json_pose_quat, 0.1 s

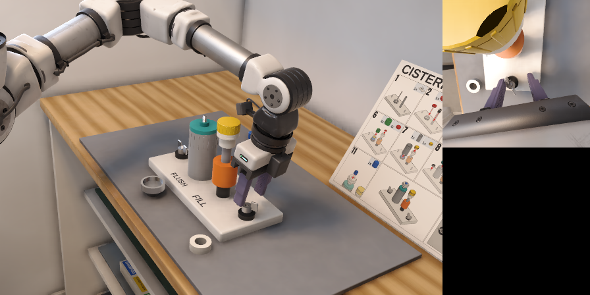R 669 -143 72, -4 22 -98, 98 22 0, 46. Base. Camera 162 -782 595, 50 73 -47, 84 -53 7
{"arm": {"position": [0.669, -0.143, 0.072], "rotation": [0.086, -0.621, -0.776, -0.071], "gripper": 0.046}, "base": [0.000, 0.000, 0.000]}

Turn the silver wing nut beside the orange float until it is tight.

{"arm": {"position": [0.680, -0.129, 0.072], "rotation": [0.087, -0.621, -0.775, -0.071]}}
